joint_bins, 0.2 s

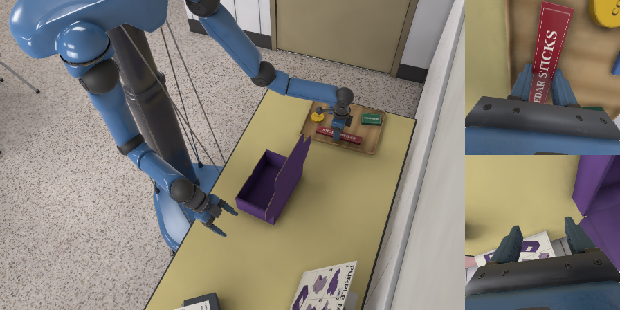R joints 5 -12 115 18 -73 -14, 474 -183 898, 52 25 -82, -20 96 17, 72. L joints 29 24 57 0 -81 -12, 510 456 781, 0 0 -100, -29 96 0, 35. Torso joints 742. Base. Camera 1016 -550 2189, -45 37 -81, 74 67 -11

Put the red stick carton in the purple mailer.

128 128 128 128 128 128 196 128 125 137 128 122 127 88 128 128 128 128
